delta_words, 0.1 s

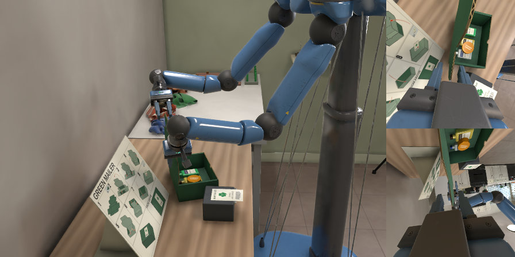R -145 600 1549, 17 50 -85, 98 2 20, 38. L -89 678 1273, -9 85 52, 98 -1 20, 38. Base. Camera 871, -2 39 92, 100 4 0

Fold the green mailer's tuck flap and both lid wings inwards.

R right 3 down 3 near 20 tipaway 1 tipright 2 L right 0
